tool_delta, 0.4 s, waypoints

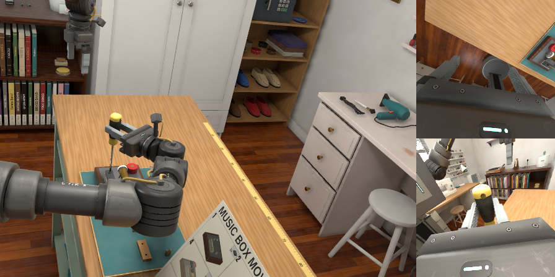R -140 680 1118, -83 4 56, 56 -2 83, 33. L -321 632 1413, 0 100 0, 59 0 -81, 110. Base. Camera 910, 10 51 86, 98 -20 0

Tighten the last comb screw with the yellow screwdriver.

R492500500486501501467 L500500500 B500500500
